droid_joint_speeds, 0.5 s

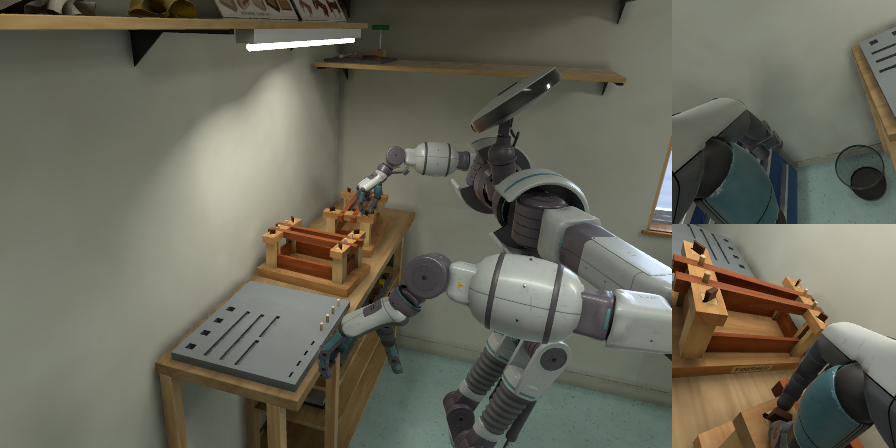R joints 124 121 -109 115 102 -55 -34, 382 -637 193, 7 3 -100, 92 38 8, 4, tips 22 42 152, 24 76 154, 9 56 78. L joints 105 104 -88 131 72 -58 32, 479 497 265, 0 0 -100, -100 0 0, 119, tips 22 14 152, 30 -130 154, 6 -130 154. Torso joints 529. Base. Camera 563 1358 920, -2 -93 -37, -100 2 2

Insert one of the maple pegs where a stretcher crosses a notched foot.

[0.04, -0.20, 0.14, 0.03, 0.20, -0.22, -0.13, 0.92, 0.000, -0.001, 0.001, 0.000, 0.005, 0.002, 0.000, -0.005, 0.017, 0.01, 0.00, 0.01, 0.00, 0.01, -0.01, 0.00, 0.00, 0.000, 0.000, 0.000, 0.000, 0.000, 0.000, 0.000, 0.000, 0.000, -0.003, 0.000, 0.000, 0.000]
